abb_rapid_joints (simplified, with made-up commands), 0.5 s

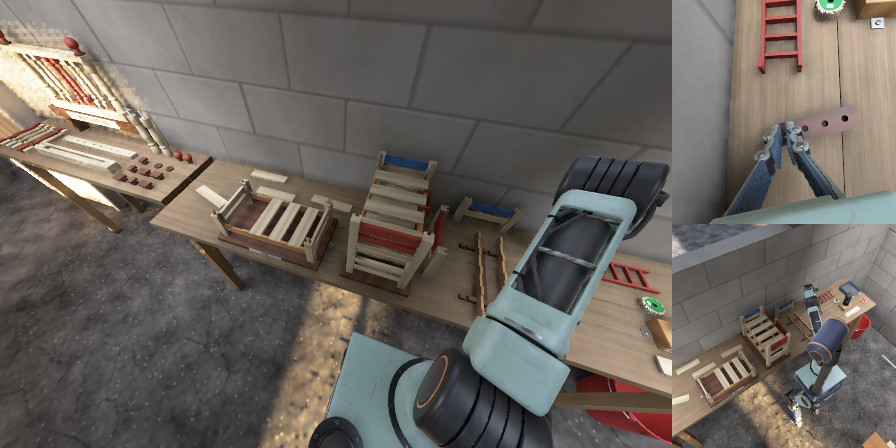R joints 19 65 -22 63 8 40 42, 613 -413 53, 10 -34 -94, -96 -28 0, 9. Torso joints 405. Base. Camera -10 161 713, 57 21 -80, 35 -94 0
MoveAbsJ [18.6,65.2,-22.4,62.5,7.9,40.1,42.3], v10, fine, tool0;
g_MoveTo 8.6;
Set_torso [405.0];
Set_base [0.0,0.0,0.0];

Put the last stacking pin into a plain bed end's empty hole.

MoveAbsJ [17.5,61.7,-22.9,64.8,7.6,41.5,42.3], v30, fine, tool0;
g_MoveTo 0.0;
